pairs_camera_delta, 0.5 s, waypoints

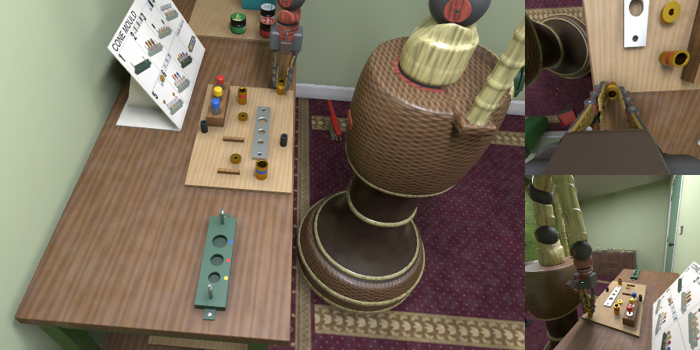R 60 -295 1255, -5 63 77, -100 -8 0, 22. Base. Camera 835, 5 -64 -77

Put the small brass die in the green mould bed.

position x=-14 y=+21 z=-69 grip=-9 | base forward=+0 left=+0 turn_left=+0.0
